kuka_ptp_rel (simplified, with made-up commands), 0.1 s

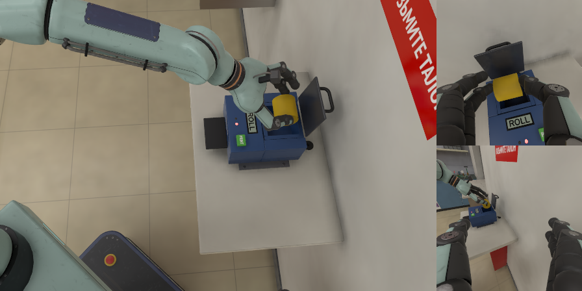R joints 69 -20 6 137 53 79 -62, 420 -423 299, 89 31 -33, 31 -95 -3, 152, tips 0 -92 177, 15 90 178, -15 90 178. L joints -1 47 35 87 135 -27 -86, 746 -117 173, 49 -55 -68, -81 -57 -13, 56, tips 0 31 180, 15 -52 178, -15 -44 182. Torso joints 503. Camera 322 -230 887, 32 22 -92, 64 -76 4

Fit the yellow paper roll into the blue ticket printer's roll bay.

R: PTP_REL {A1 0.01, A2 0.08, A3 -0.07, A4 -0.06, A5 -0.07, A6 0.08, A7 -0.05}
L: PTP_REL {A1 -1.13, A2 -0.11, A3 -1.83, A4 0.65, A5 -1.35, A6 1.20, A7 1.46}
L: GRIP(41.1)
